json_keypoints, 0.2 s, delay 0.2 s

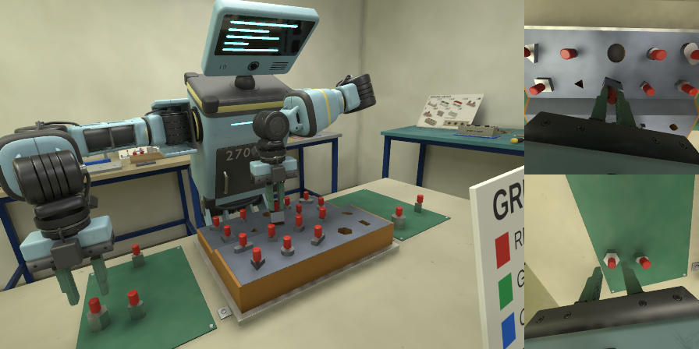R 487 -500 77, 0 1 -100, 5 100 1, 34. L 408 -77 98, 0 1 -100, 21 98 1, 15. Base. Camera 965 -391 378, -86 43 -29, 47 88 -7
{"right": {"points": [486.5, -501.1, 196.6, 485.1, -526.7, 76.3, 488.0, -472.5, 76.9]}, "left": {"points": [407.6, -78.4, 217.6, 411.4, -59.9, 97.8, 403.9, -94.5, 97.4]}, "base": [0.0, 0.0, 0.000]}

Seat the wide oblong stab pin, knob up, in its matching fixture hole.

{"right": {"points": [485.8, -501.5, 193.3, 484.6, -527.2, 73.0, 487.5, -473.0, 73.6]}, "left": {"points": [407.8, -76.7, 215.7, 411.3, -61.5, 95.7, 404.7, -92.2, 95.7]}}
